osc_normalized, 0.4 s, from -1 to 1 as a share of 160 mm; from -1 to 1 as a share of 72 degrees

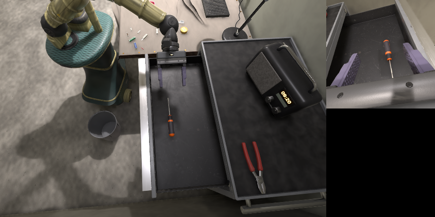R 308 661 1014, 88 26 -41, 29 -96 1, 80. Camera 624 679 1553, -35 -6 -93, -20 98 2

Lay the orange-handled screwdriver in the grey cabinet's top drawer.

done
